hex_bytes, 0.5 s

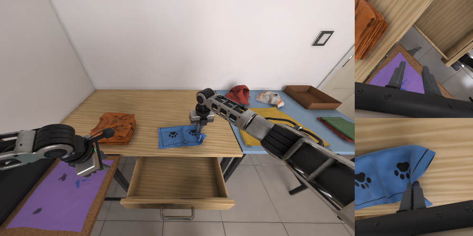R 117 472 433, 0 100 4, 99 0 10, 2. L -270 417 217, 0 97 26, 49 22 -84, 36. Base. Head 0 42. Camera 1330, 0 67 74, 100 0 0

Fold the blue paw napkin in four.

80967468B7ED897803FFF800800800800800800ACF800800800800800
